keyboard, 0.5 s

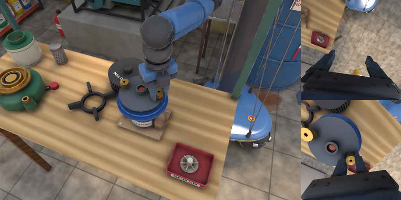R 2 533 429, 0 100 1, 92 -1 38, 27. L 360 389 283, 0 100 0, 99 0 -15, 94. Base. Camera 716, -3 80 60, 100 4 0

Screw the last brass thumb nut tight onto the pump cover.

R> e60 j1 x27
